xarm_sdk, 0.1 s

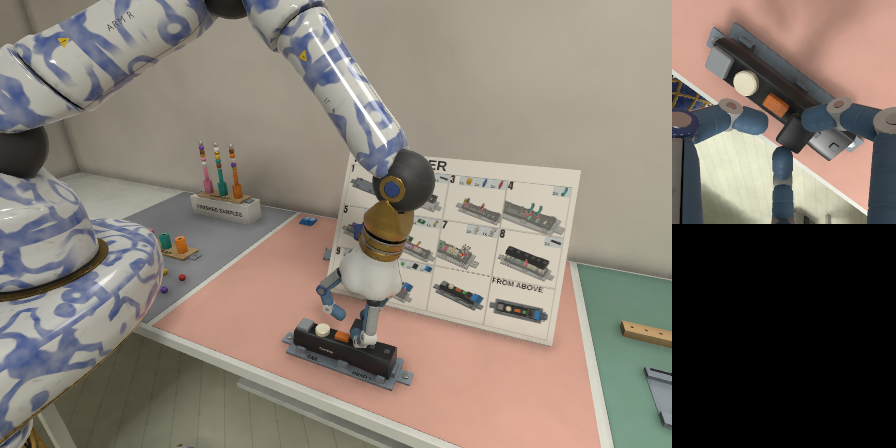R 265 -367 74, -2 26 -97, 8 -96 -26, 32, tips 0 -22 131, 22 11 132, -22 11 132. Base. Camera -145 -545 467, 81 40 -44, 43 -90 -2
arm.set_servo_cartesian([265.2, -366.7, 73.7, -164.9, -0.3, 4.4])
arm.set_gripper_position(191)
arm.move_thumb(0.0, -22.5, 130.9)
arm.move_index(22.0, 11.2, 131.8)
arm.move_middle(-21.9, 11.2, 131.9)
base.move(0.0, 0.0, 0.0)

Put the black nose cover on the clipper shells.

arm.set_servo_cartesian([262.9, -384.5, 60.5, -165.3, -0.6, 0.4])
arm.set_gripper_position(101)
arm.move_thumb(0.0, -23.2, 130.9)
arm.move_index(18.6, 10.5, 130.4)
arm.move_middle(-18.6, 10.6, 130.5)
